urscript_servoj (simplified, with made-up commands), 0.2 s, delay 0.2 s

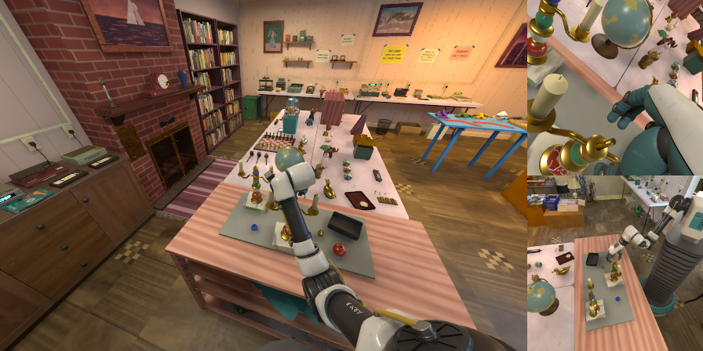R joints 28 12 104 -8 -100 28, 518 -347 1056, 0 0 -100, 83 -56 0, 49, tips 15 15 124, 24 79 125, 6 79 125, -10 41 66, -22 39 59. Torso joints 436. Base. Camera 74 -37 1556, 75 -31 -58, -38 -93 0
servoj([0.4877, 0.2078, 1.8194, -0.1394, -1.7507, 0.4860])
rq_move(124)
set_thumb([0.015, 0.015, 0.124])
set_index([0.024, 0.079, 0.125])
set_middle([0.006, 0.079, 0.125])
set_ring([-0.010, 0.041, 0.066])
set_little([-0.022, 0.039, 0.059])
set_torso([0.436])
set_base([0.000, 0.000, 0.0000])

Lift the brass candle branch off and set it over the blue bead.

servoj([0.4193, 0.2004, 1.7778, -0.1467, -1.6453, 0.5137])
rq_move(190)
set_thumb([0.015, 0.027, 0.124])
set_index([0.024, 0.066, 0.125])
set_middle([0.006, 0.066, 0.125])
set_ring([-0.010, 0.040, 0.065])
set_base([0.000, 0.000, -0.0002])
